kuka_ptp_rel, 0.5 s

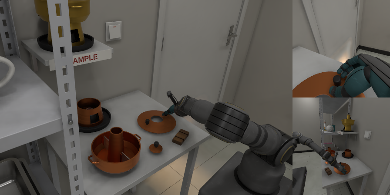R joints -78 57 -82 131 95 16 35, 510 -44 833, 70 17 -70, 9 -98 -15, 32, tips 12 17 104, 18 62 106, 4 62 105. Torso joints 440. Base. Camera -37 712 1427, 58 -65 -49, -71 -70 7

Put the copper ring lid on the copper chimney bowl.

PTP_REL {A1 0.24, A2 0.03, A3 0.11, A4 -0.12, A5 0.30, A6 0.02, A7 -0.32}
GRIP(17.1)
SET_thumb({thumb_x 0.8, thumb_y 8.9, thumb_z 0.0})
SET_index({index_x 0.0, index_y -10.0, index_z 0.0})
SET_middle({middle_x -0.3, middle_y -8.5, middle_z 0.0})
